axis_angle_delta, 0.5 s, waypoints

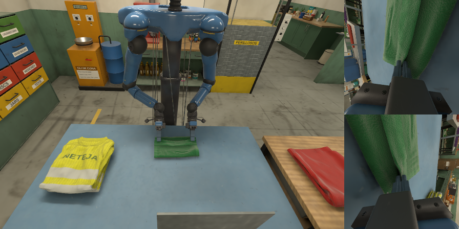R 355 -88 836, 74 1 -68, 68 0 74, 4. L 353 146 836, 74 0 -67, -67 0 -74, 5. Base. Camera 1091 -67 1690, -76 6 -65, 4 100 5

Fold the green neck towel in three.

right position: 0.1 -0.1 0.1; rotation: -0.07 -0.62 -0.78 0.7; gripper: 0.0
left position: 0.0 0.0 0.0; rotation: 0.00 0.99 0.12 0.1; gripper: 0.7
base: 0.0 0.0 0.0
